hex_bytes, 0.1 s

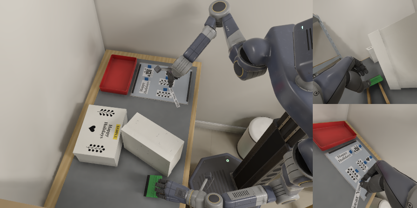R 79 1055 812, -4 98 -18, -11 18 98, 0, tips 15 39 125, 18 49 125, 6 45 64, -10 42 57, -22 41 52. L 37 1128 320, -48 80 37, 82 56 -14, 20, tips 15 -29 125, 21 -64 126, 4 -65 125, -12 -65 122, -28 -67 109. Base. Camera 1209, 1 84 55, 100 -1 0

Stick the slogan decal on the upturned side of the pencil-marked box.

8D37437A480F7F375BFFF800800800800800800800800800800800800800800800800800800800800800CA1800800800800800800800800800800800800800800800800800800
